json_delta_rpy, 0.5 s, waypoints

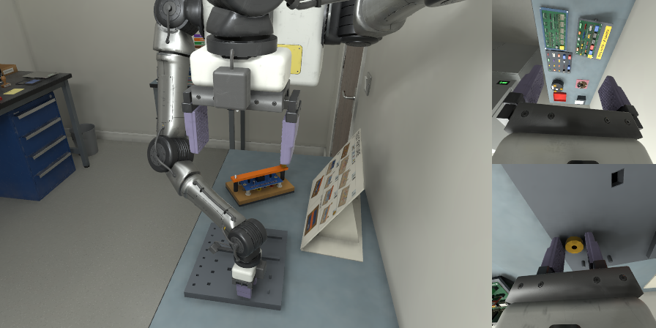R 336 29 38, 0 0 -100, -100 6 0, 37. L 609 89 607, 0 0 -100, 0 100 0, 94. Base. Camera 948 179 779, -84 -21 -50, -24 97 0

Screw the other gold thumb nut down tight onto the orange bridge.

{"right": {"position": {"x": -0.4, "y": 0.0, "z": -0.5}, "grip": 0.19}, "left": {"position": {"x": -0.1, "y": 0.0, "z": -0.2}}}
